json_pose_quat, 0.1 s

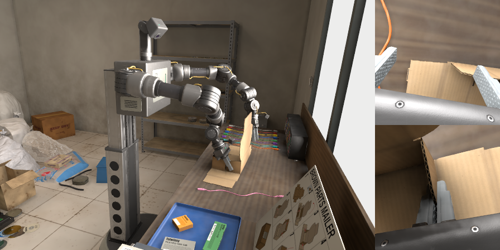R 555 -85 28, 54 -8 -84, -15 -99 0, 2. L 666 258 86, 22 -24 -95, -16 -97 21, 110. Base. Camera 637 -1297 611, -25 93 -29, 96 27 3
{"right": {"position": [0.555, -0.085, 0.028], "rotation": [0.020, 0.957, -0.071, 0.281], "gripper": 0.002}, "left": {"position": [0.666, 0.258, 0.086], "rotation": [0.113, 0.984, -0.066, 0.118], "gripper": 0.110}, "base": [0.000, 0.000, 0.000]}

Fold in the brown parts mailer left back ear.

{"right": {"position": [0.561, -0.087, 0.017], "rotation": [0.022, 0.949, -0.072, 0.307], "gripper": 0.000}, "left": {"position": [0.685, 0.245, 0.056], "rotation": [0.112, 0.985, -0.064, 0.119]}}
